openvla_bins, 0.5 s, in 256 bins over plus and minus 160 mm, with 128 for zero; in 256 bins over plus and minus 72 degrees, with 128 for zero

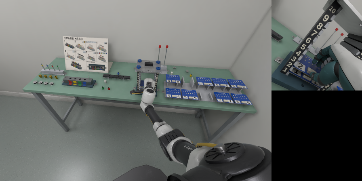R 84 -33 935, 7 20 98, 10 -98 19, 21, tips 15 29 125, 23 65 126, 6 65 126, -10 40 66, -22 39 59. Base. Head -28 45. Camera 713, 0 -70 -71

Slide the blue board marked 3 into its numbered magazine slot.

123 160 93 125 128 129 74 128 128 128 128 128 128 128 128 128 128 128 128 128 128 128 128 128 128 128 128
